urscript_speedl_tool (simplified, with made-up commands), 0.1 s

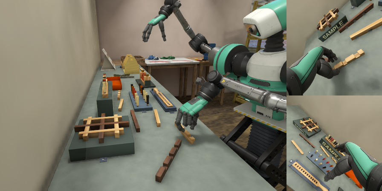R 70 8 1039, 0 100 0, -92 0 -39, 96, tips 15 -12 123, 21 106 124, 4 106 125, -13 107 122, -28 104 102. L 175 351 640, 1 100 0, 97 -1 22, 29, tips 15 -25 125, 24 -69 126, 6 -69 125, -10 -40 66, -22 -39 59. Base. Camera 396, 0 31 95, 100 1 0

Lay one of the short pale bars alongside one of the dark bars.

right: speedl(in_tool([0.000, 0.000, 0.000, 0.00, 0.00, 0.00]), a=5)
right: rq_move(0)
right: set_thumb([0.000, 0.000, 0.000])
right: set_index([0.000, 0.000, 0.000])
right: set_middle([0.000, 0.000, 0.000])
right: set_ring([0.000, 0.000, 0.000])
right: set_little([0.000, 0.000, 0.000])
left: speedl(in_tool([0.006, 0.002, 0.059, 0.00, 0.00, 0.00]), a=5)
left: rq_move(178)
left: set_thumb([0.000, 0.000, 0.000])
left: set_index([0.000, 0.000, 0.000])
left: set_middle([0.000, 0.000, 0.000])
left: set_ring([0.000, 0.000, 0.000])
left: set_little([0.000, 0.000, 0.000])
set_base([0.000, 0.000, 0.00])
